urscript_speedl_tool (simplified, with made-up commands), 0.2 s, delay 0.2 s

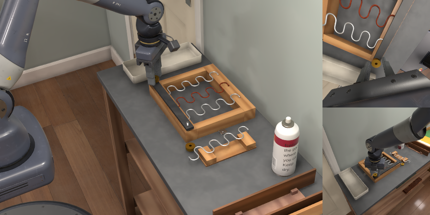R -84 915 1272, 1 100 1, -40 1 -92, 35. Camera 985, -4 63 78, 100 7 0

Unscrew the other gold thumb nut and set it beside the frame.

speedl(in_tool([0.003, 0.001, 0.002, 0.01, 0.01, 2.23]), a=5)
rq_move(174)
